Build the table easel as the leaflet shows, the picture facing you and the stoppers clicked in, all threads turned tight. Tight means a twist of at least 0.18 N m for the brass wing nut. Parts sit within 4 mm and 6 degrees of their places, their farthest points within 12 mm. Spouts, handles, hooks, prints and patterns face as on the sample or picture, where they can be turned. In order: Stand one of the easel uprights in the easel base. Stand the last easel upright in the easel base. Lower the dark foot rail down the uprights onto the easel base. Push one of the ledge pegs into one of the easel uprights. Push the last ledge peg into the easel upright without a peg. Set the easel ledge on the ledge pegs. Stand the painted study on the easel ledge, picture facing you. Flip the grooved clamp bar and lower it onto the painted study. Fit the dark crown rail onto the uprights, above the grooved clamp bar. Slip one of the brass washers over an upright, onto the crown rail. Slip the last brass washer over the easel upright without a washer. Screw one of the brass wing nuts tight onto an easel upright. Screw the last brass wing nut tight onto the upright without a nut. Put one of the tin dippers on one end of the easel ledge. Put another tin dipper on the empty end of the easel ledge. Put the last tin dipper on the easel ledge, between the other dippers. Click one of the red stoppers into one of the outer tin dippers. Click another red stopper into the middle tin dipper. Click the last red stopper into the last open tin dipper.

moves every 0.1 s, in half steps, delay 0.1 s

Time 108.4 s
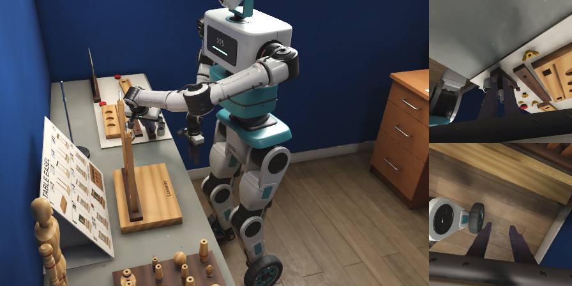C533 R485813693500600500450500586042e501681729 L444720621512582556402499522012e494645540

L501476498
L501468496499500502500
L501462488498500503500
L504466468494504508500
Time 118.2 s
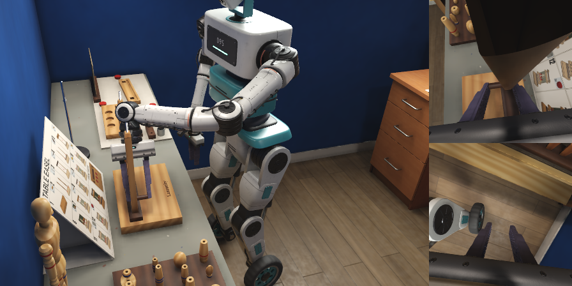C533 R485813693500600500450500586042e501681729 L450709496513589457404500473051e515645513

hold
hold
hold
L497500500500500503517
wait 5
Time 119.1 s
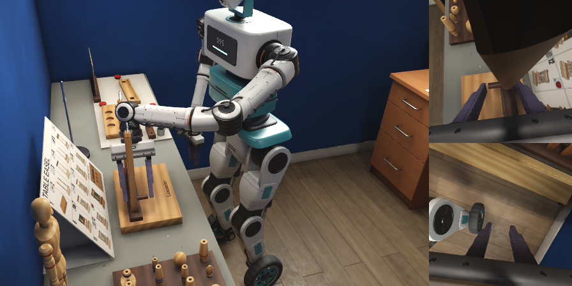C533 R485813693500600500450500586042e501681729 L449709496512589457404500473068e515645512

L500502503503500500500
L497500508506500502500
L495498516512500504500
L497496525519500504500
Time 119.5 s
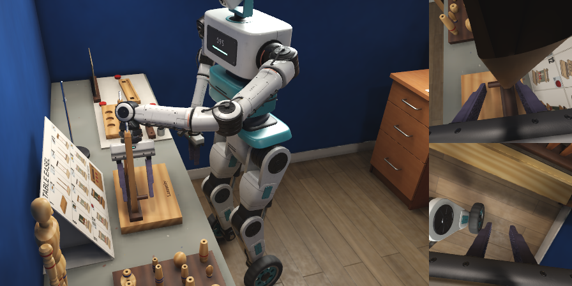C533 R485813693500600500450500586042e501681729 L449709497511590459404500473068e515645512

L505494531522502507500
L518490533521500505500
L536486532515500503500
L553482529509500502500
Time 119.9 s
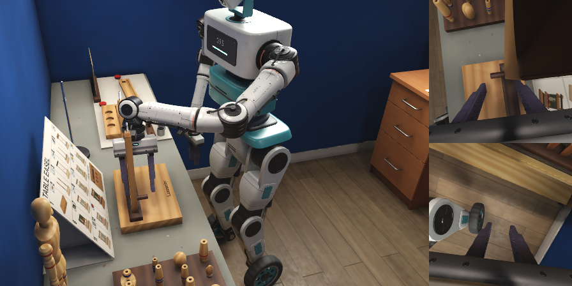C533 R485813693500600500450500586042e501681729 L450707503507596473404499473068e519646509

L561478532507500500500
L555474543507502500500e539476471
L541470562510506500460e522456477
L529464581514508498460e507458488
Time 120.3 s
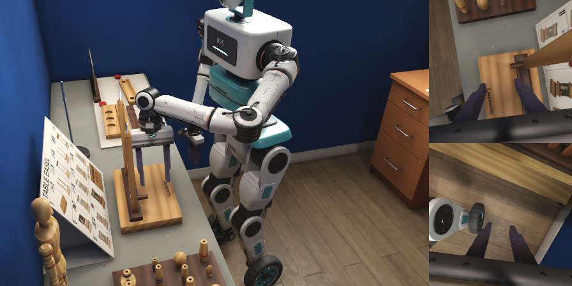C533 R485813693500600500450500586042e501681729 L462702511505597478403499474068e530644503

L520460594518508499460e492460497
L514458602521510498471e482470504
L512458606521510498500e477470508
L509460606521510498500e477466508
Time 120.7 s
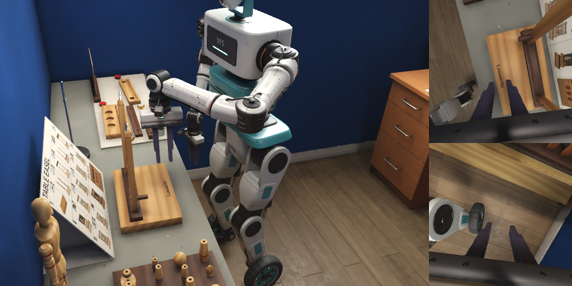C533 R485813693500600500450500586042e501681729 L467695528504599488402501480028e529636501

L503466607521510498500
L495476608520510500500
L488486611522510501500
L483494611522510501500
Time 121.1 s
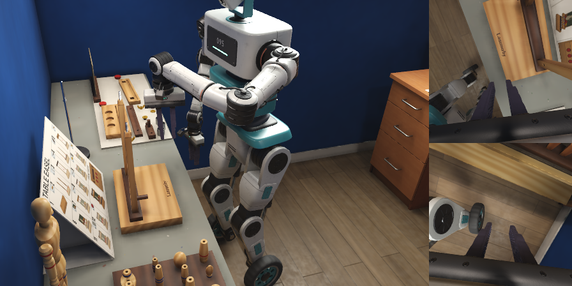C533 R485813693500600500450500586042e501681730 L467687555504600504401504489027e522632505

L478498611520512500500
L478500611520512500500
L478502611522510501500
L478504608522510501500
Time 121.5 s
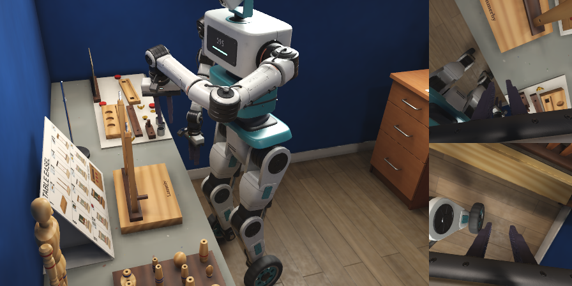C533 R485813693500600500450500586042e501681730 L463686579505598519400505499027e511635513

L474512603522510501500
L468526598520510503500
L462540592520510503500
L457550585520510503500
